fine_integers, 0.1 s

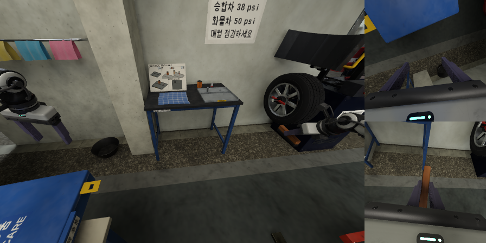R 573 -661 111, 64 -8 -76, -13 -99 0, 21. L 584 467 204, 15 18 -97, 11 97 19, 100. Base. Camera 157 -12 559, 80 -11 -59, -13 -99 0
57251,-66079,11128,29027,-1815,10589,2124,58423,46719,20400,1907,29836,2798,9974,0,0,0

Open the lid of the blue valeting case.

57253,-66078,11156,29019,-1817,10590,0,56012,50785,16923,192,30609,1418,9974,-1,0,-1
